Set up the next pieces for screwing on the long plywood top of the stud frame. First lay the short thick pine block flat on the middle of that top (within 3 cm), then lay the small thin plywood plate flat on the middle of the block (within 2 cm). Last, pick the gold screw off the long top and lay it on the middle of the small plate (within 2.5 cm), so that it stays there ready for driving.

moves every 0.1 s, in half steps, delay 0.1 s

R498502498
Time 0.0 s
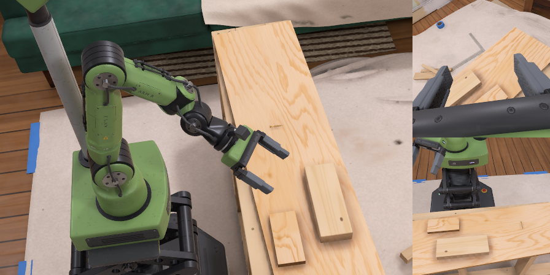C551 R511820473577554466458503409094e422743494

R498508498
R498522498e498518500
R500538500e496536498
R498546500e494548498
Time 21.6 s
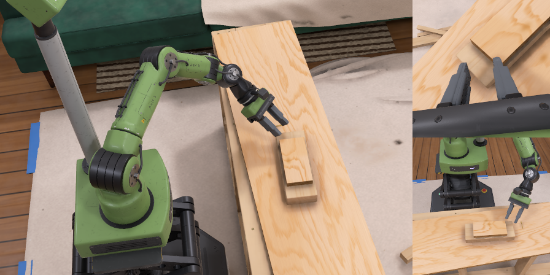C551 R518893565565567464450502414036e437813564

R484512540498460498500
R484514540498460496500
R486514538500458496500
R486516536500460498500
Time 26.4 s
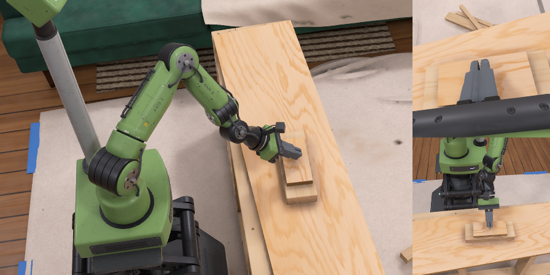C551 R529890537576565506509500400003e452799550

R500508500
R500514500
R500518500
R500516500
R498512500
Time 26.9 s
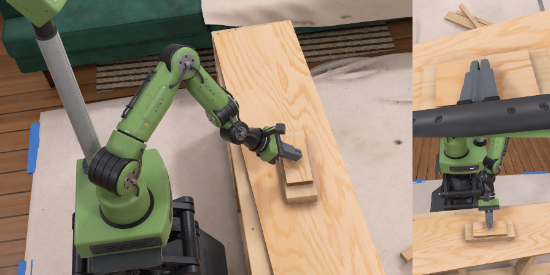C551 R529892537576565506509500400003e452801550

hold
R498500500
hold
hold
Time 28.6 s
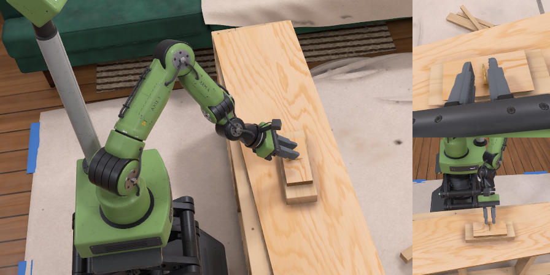C551 R525885537576564507509500400024e448793549

R448448493500500500540
R460464492500500500540
R476480496500500500540
R490492498500500500530
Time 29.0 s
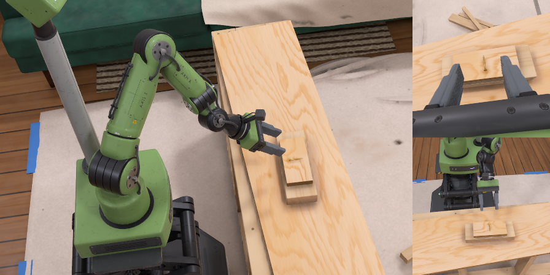C551 R515873536576564507509500400064e439781545

hold
hold
hold
hold
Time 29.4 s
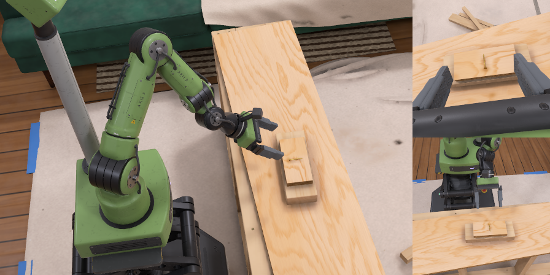C551 R514872536576564507509500400094e438780544

hold
hold
hold
hold
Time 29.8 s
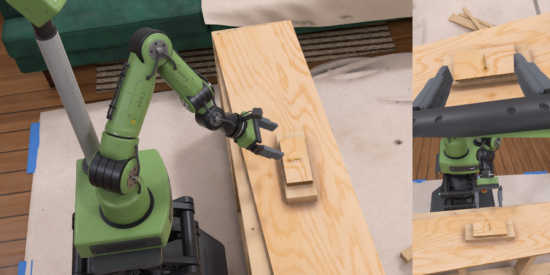C551 R514872536576564507509500400094e438780544

hold
hold
hold
hold
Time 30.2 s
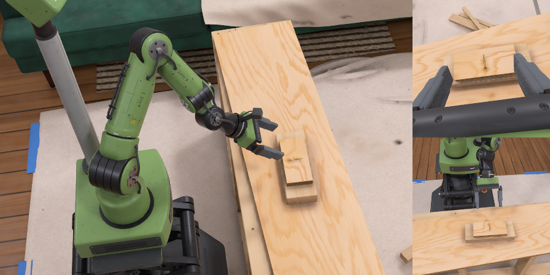C551 R514872536576564507509500400094e438780544

done
